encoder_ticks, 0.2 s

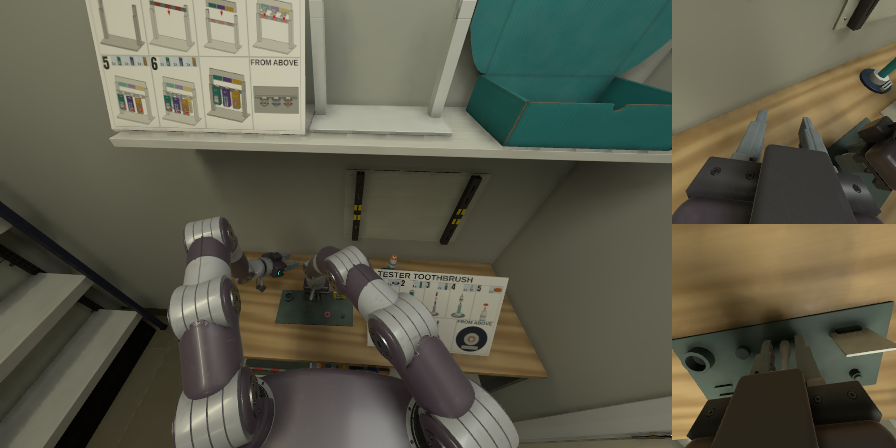R joints -36 70 16 60 -4 31 38, 466 100 883, 5 0 -100, 2 -100 0, 30. L joints 22 62 13 93 -69 -52 13, 569 218 983, 64 -53 -55, -64 -77 0, 46. Torso joints 860. Base. Camera 25 7 1739, 71 4 -70, 5 -100 0
1636,2841,2236,2736,2008,2402,2481,30,2297,2751,2201,3106,1260,1462,2195,46,860,0,0,2048

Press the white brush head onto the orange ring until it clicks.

1637,2844,2234,2732,2008,2406,2480,0,2297,2751,2201,3105,1260,1462,2196,46,860,0,0,2048
